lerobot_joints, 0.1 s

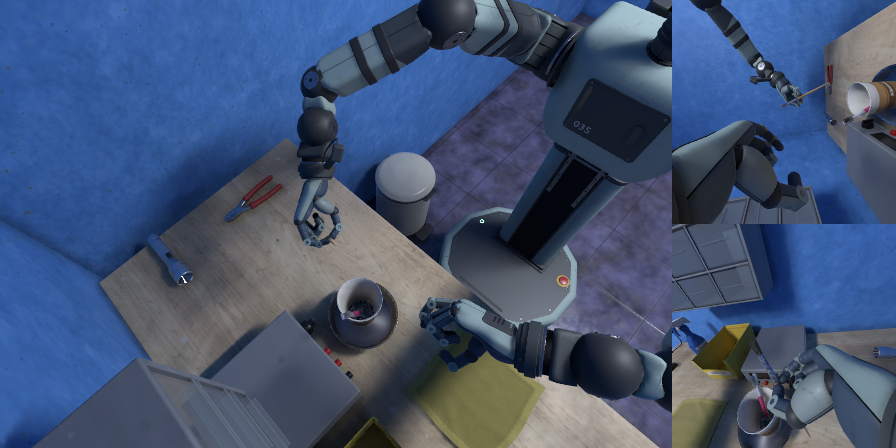R joints 128 8 -29 70 -63 -6 58, 649 -210 251, 5 83 -56, 95 -21 -22, 0, tips 15 30 91, 16 46 92, 6 37 54, -8 36 47. L joints 127 2 -4 58 -63 -7 -70, 675 26 318, 71 -36 -61, 22 93 -29, 21, tips 13 -16 91, 13 -63 92, 6 -37 62, -8 -34 55. Torso joints 767. Camera 810 54 896, -26 -39 -88, -72 69 -9
{"right_j1.pos": 128.3, "right_j2.pos": 8.1, "right_j3.pos": -29.5, "right_j4.pos": 70.1, "right_j5.pos": -63.3, "right_j6.pos": -6.2, "right_j7.pos": 58.1, "right_grip.pos": 0, "right_thumb_x.pos": 14.7, "right_thumb_y.pos": 30.2, "right_thumb_z.pos": 90.9, "right_index_x.pos": 16.0, "right_index_y.pos": 45.8, "right_index_z.pos": 91.7, "right_middle_x.pos": 5.6, "right_middle_y.pos": 37.2, "right_middle_z.pos": 53.7, "right_ring_x.pos": -8.3, "right_ring_y.pos": 36.3, "right_ring_z.pos": 47.4, "left_j1.pos": 127.1, "left_j2.pos": 2.2, "left_j3.pos": -3.7, "left_j4.pos": 58.1, "left_j5.pos": -62.9, "left_j6.pos": -7.4, "left_j7.pos": -70.2, "left_grip.pos": 26, "left_thumb_x.pos": 13.4, "left_thumb_y.pos": -15.9, "left_thumb_z.pos": 90.7, "left_index_x.pos": 13.5, "left_index_y.pos": -62.8, "left_index_z.pos": 91.9, "left_middle_x.pos": 5.5, "left_middle_y.pos": -36.7, "left_middle_z.pos": 62.4, "left_ring_x.pos": -8.3, "left_ring_y.pos": -34.0, "left_ring_z.pos": 55.2, "t1.pos": 767.3}

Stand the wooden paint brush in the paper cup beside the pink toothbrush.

{"right_j1.pos": 126.0, "right_j2.pos": 6.4, "right_j3.pos": -23.7, "right_j4.pos": 68.9, "right_j5.pos": -59.1, "right_j6.pos": -0.4, "right_j7.pos": 64.5, "right_grip.pos": 0, "right_thumb_x.pos": 15.5, "right_thumb_y.pos": 35.2, "right_thumb_z.pos": 88.7, "right_index_x.pos": 16.8, "right_index_y.pos": 40.9, "right_index_z.pos": 88.9, "right_middle_x.pos": 5.6, "right_middle_y.pos": 37.2, "right_middle_z.pos": 53.6, "right_ring_x.pos": -8.2, "right_ring_y.pos": 36.3, "right_ring_z.pos": 47.3, "left_j1.pos": 127.1, "left_j2.pos": 2.2, "left_j3.pos": -3.8, "left_j4.pos": 58.2, "left_j5.pos": -62.9, "left_j6.pos": -7.3, "left_j7.pos": -70.3, "left_grip.pos": 27, "left_thumb_x.pos": 13.5, "left_thumb_y.pos": -16.2, "left_thumb_z.pos": 91.2, "left_index_x.pos": 13.6, "left_index_y.pos": -62.3, "left_index_z.pos": 91.6, "left_middle_x.pos": 5.5, "left_middle_y.pos": -36.7, "left_middle_z.pos": 62.2, "left_ring_x.pos": -8.3, "left_ring_y.pos": -33.6, "left_ring_z.pos": 54.8, "t1.pos": 767.6}
